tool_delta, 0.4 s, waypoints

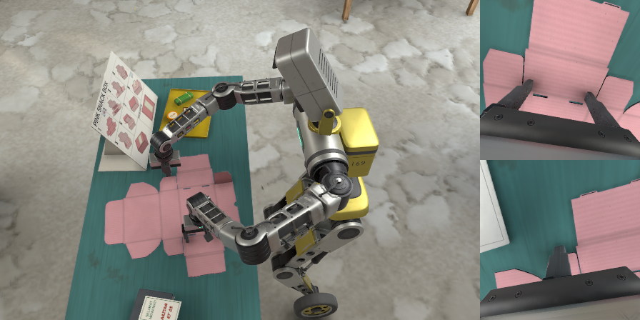R -294 1409 1061, -2 100 8, 99 1 15, 0. L -144 1407 781, 0 100 -1, -99 0 -16, 101. Base. Camera 1422, -1 78 62, 100 1 0

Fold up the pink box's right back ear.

R489501484500498499500 L499500514500499500499 B500500501
